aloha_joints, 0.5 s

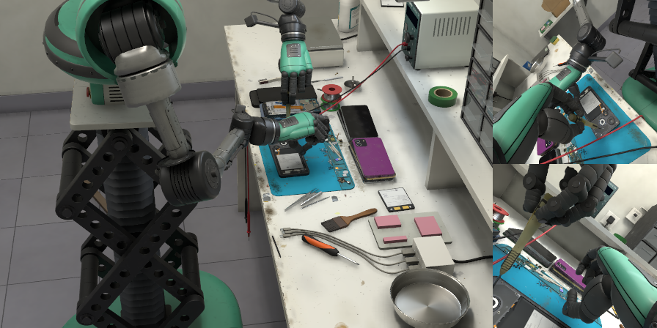R joints 18 20 -73 93 122 55 -87, 429 51 816, 61 12 -79, 77 16 62, 16, tips 17 25 106, 17 68 107, 6 44 74, -10 41 66, -21 39 60. L joints 51 62 -73 106 105 -55 -68, 369 148 889, 0 -7 -100, 10 99 -7, 7, tips 15 -36 125, 24 -56 125, 7 -58 125, -10 -41 63, -21 -39 57. Torso joints 343. Base. Camera 75 -1509 1888, 9 81 -58, 99 -12 -1
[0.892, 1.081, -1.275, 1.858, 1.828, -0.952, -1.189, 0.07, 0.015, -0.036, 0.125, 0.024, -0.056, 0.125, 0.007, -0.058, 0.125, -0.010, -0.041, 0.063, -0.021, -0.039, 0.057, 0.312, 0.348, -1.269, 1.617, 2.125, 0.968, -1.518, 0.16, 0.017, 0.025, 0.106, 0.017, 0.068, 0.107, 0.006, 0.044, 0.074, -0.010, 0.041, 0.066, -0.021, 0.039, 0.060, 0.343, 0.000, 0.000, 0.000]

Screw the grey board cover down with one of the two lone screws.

[0.892, 1.081, -1.275, 1.858, 1.828, -0.952, -1.189, 0.00, 0.016, -0.042, 0.122, 0.023, -0.052, 0.124, 0.006, -0.054, 0.124, -0.010, -0.042, 0.059, -0.021, -0.040, 0.053, 0.312, 0.348, -1.269, 1.617, 2.125, 0.968, -1.517, 0.16, 0.017, 0.025, 0.107, 0.017, 0.068, 0.108, 0.006, 0.044, 0.074, -0.010, 0.041, 0.066, -0.021, 0.039, 0.060, 0.343, 0.000, 0.000, 0.000]
